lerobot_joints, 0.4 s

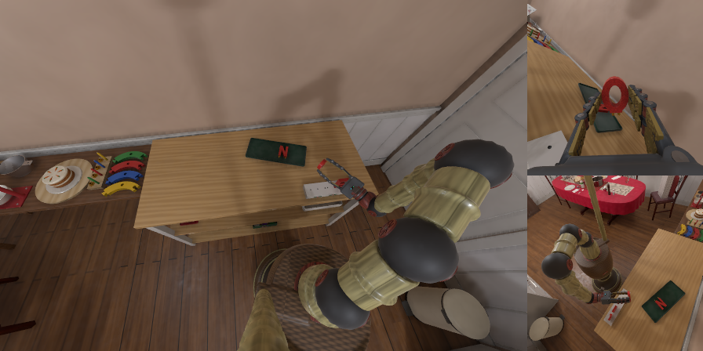R joints 32 35 33 108 93 91 -33, 547 8 1005, 56 83 2, 66 -46 60, 54. Torso joints 253. Base. Camera 42 202 1728, 48 11 -87, 21 -98 0
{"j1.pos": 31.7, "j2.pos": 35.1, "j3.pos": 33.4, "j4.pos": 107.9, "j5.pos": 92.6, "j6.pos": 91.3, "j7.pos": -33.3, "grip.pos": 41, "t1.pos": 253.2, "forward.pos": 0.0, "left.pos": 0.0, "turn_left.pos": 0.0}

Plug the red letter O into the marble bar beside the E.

{"j1.pos": 35.7, "j2.pos": 36.4, "j3.pos": 38.9, "j4.pos": 118.6, "j5.pos": 113.7, "j6.pos": 93.9, "j7.pos": -22.0, "grip.pos": 33, "t1.pos": 253.2, "forward.pos": -0.1, "left.pos": 0.1, "turn_left.pos": 0.0}
